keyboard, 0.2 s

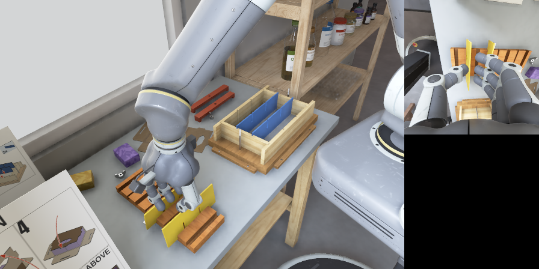R -95 542 448, -7 100 7, -75 -10 66, 12, tips 0 -19 176, 30 16 178, 0 16 178, -30 17 178. Camera 675, -4 62 78, 100 6 0

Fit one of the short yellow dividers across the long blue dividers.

> a3 f15 s5 x1
